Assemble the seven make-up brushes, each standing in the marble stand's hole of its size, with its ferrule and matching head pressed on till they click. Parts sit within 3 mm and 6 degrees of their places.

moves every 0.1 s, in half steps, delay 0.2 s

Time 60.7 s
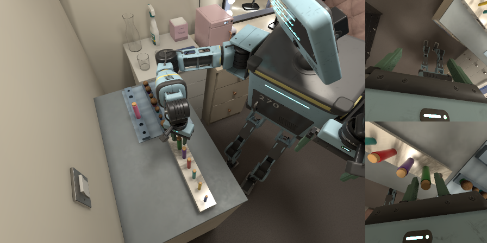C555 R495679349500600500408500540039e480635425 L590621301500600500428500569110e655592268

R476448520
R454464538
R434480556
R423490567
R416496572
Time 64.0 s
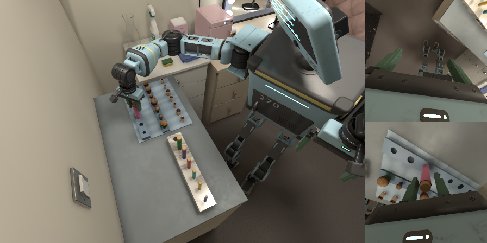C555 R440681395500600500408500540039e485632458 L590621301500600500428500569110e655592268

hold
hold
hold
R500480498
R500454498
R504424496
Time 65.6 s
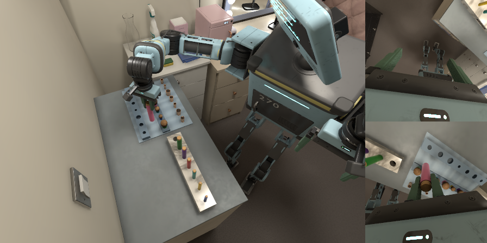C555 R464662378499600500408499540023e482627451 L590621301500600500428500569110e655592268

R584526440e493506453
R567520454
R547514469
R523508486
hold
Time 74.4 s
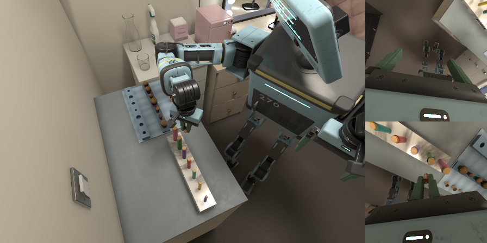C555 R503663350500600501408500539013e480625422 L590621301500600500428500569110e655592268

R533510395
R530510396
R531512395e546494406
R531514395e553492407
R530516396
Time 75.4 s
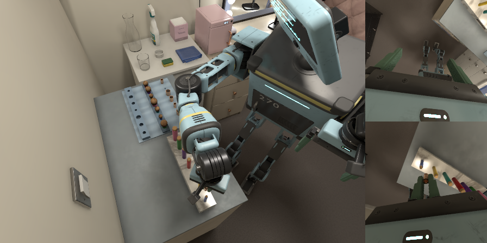C555 R520670295500600501408500539013e504625370 L590621301500600500428500569110e655592268

R498502500
hold
hold
R500506500
R500514502
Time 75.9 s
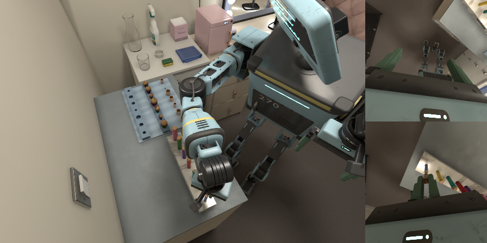C555 R521671292500600500408500539013e507626368 L590621301500600500428500569110e655592268

R500520502
R498520502
R500518500
R500518500
hold
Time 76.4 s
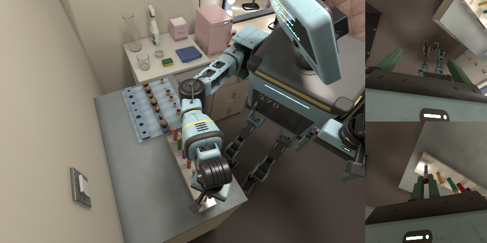C555 R521675292500600500408500539013e506628368 L590621301500600500428500569110e655592268

hold
R500506500
hold
R500506500500500500511
hold
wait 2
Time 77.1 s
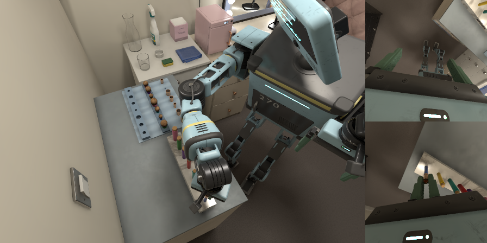C555 R521676292500600500408501539014e506629368 L590621301500600500428500569110e655592268

R500492500
R500468500
R500446500e505464494
R500458500
hold
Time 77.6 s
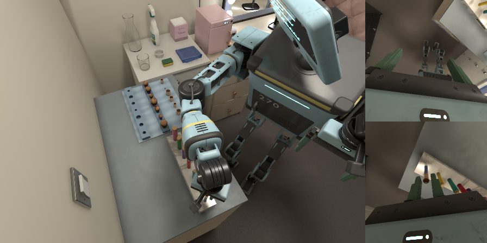C555 R521674292500600500408500539024e506628368 L590621301500600500428500569110e655592268

hold
R500500500500500500484
hold
hold
hold
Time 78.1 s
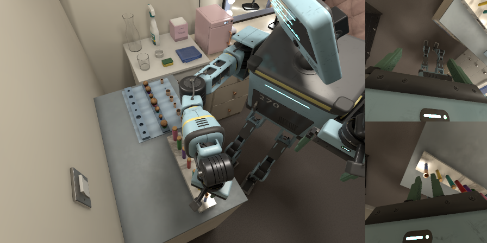C555 R521669292500600500408500539019e507624368 L590621301500600500428500569110e655592268

R498502500
R498514500
R500526500
R500530500
R500530500
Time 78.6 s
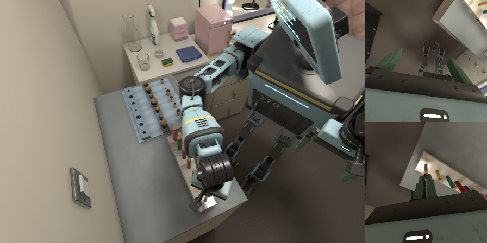C555 R521671292500600500408500539005e506625368 L590621301500600500428500569110e655592268

R500536502
R500544502
R498544500
R496544500
hold
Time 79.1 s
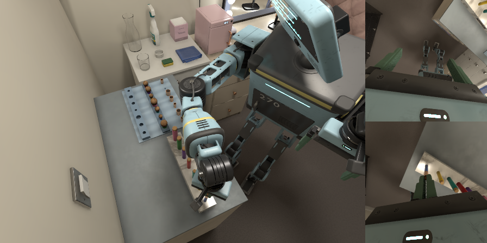C555 R521673292500600498408501539005e506627369 L590621301500600500428500569110e655592268

L496500496
R498542502
R498526502
R498506502
R497484506
R498466516
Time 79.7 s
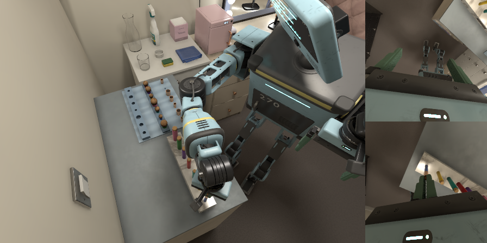C555 R521673292500600499408500539005e506627369 L590621301500600500428500569110e655592268

R497460546
R494474578e446488559
R490488598e436494578
R490496605
R491500608
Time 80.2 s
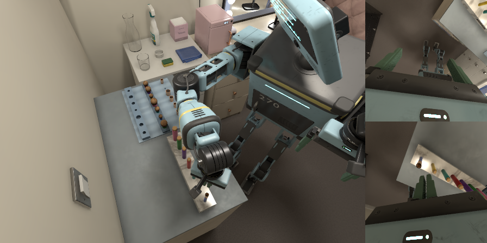C555 R520666302500600499408500539005e499624376 L590621301500600500428500569110e655592268

R491500608
R491502608
R489502609
R487504609
R483510607e478504602
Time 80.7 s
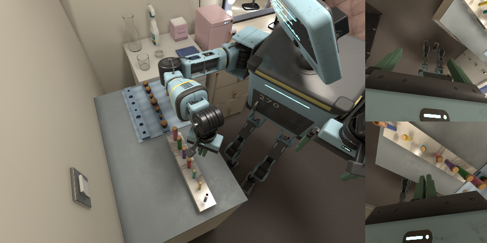C555 R517666331500600499408500539005e485626400 L590621301500600500428500569110e655592268

R480516604e486504605
R474520604502500498526e493508612
R470526602
R466532599
R462536595
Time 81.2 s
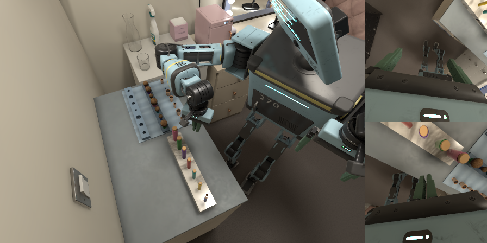C555 R512669360500600499408500539012e480628429 L590621301500600500428500569110e655592268

R459538592
R457538590
R457540590
R457540590
R457540590500500502500
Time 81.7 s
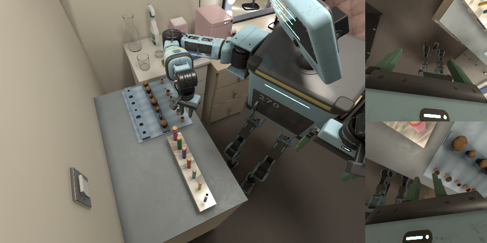C555 R501678385501600500408501539031e486631462 L590621301500600500428500569110e655592268

R457540590
R461536585
R471528565
R480520544
R488510521e513502513
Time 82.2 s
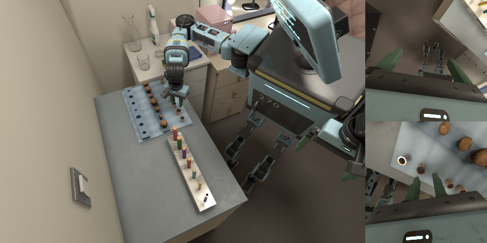C555 R490689410500600499408501539031e502627486 L590621301500600500428500569110e655592268

R495502508
hold
R502500500
hold
hold
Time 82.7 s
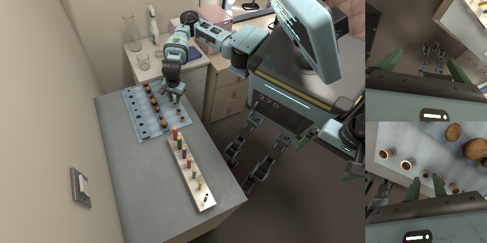C555 R486692416500600499408500539031e506626491 L590621301500600500428500569110e655592268

R502518500
R502536500
R502538500
R500528500
R500516500
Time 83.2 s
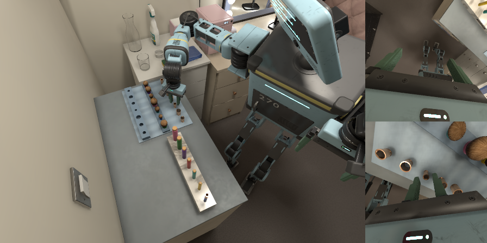C555 R487695416500600499408500539031e505626490 L590621301500600500428500569110e655592268

hold
R500500500502500500500
R500500500502500500469
hold
hold
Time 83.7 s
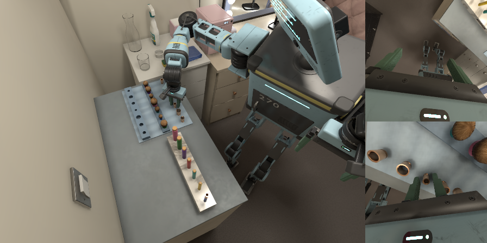C555 R487699416500600500408500539031e505627489 L590621301500600500428500569110e655592268

hold
hold
hold
R500480500
R503458494
R507438471
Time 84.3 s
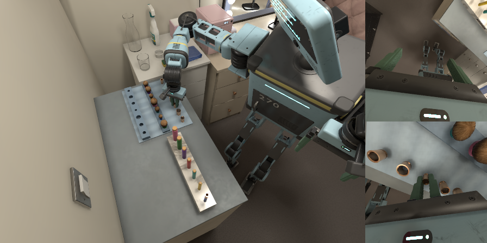C555 R487699416500600500408500539015e504627489 L590621301500600500428500569110e655592268

R514428443
R518432421
R521444410
R524450404
R526452404498500500500e444504400
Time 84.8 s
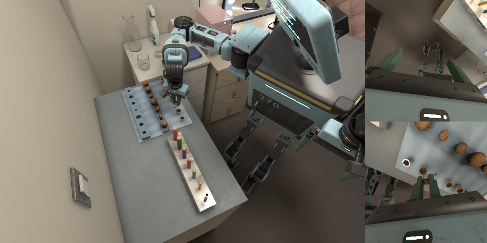C555 R490682402500600500408499539015e498628482 L590621301500600500428500569110e655592268

R526452404e452496399
R524452402e459490391
R524456400
R526464400
R526470396
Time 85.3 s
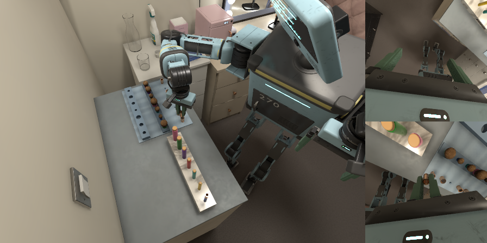C555 R497669376499600500408500539015e483629454 L590621301500600500428500569110e655591268

R524478396
R525488394
R527496394e511490393
R527504394e519492393
R527510394e524494400
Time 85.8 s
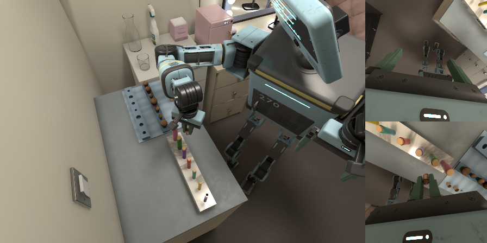C555 R504662347500600500408500539015e480627422 L590621301500600500428500569110e655591268

R527514394
R525518394
R524522396
R524524402
R518522423
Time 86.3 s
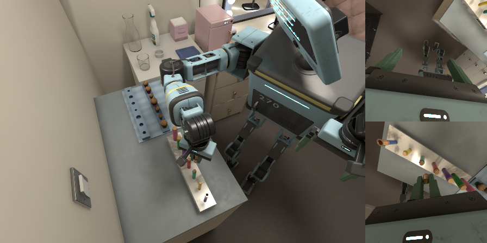C555 R512666318500600500408500539015e488626394 L590621301500600500428500569110e655592268

R509518451
R502512476
hold
R500500500
hold
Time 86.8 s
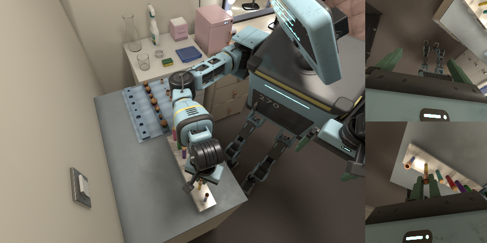C555 R516670303500600500408500539015e497627378 L590621301500600500428500569110e655592268

R500502500
R500508500
R500514500
R498518500
R498522502
R500520502
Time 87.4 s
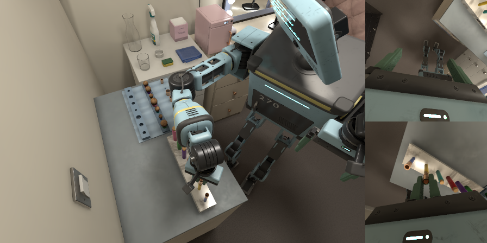C555 R516672303500600500408500539015e497628378 L590621301500600500428500569110e655592268

R502516500
R500510500
R500506500
hold
hold
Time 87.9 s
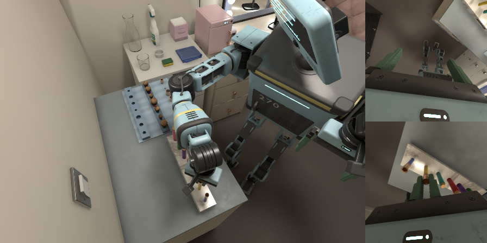C555 R516675304500600499408500539015e497630379 L590621301500600500428500569110e655592268

R500506500502500500511
hold
hold
hold
R500484500
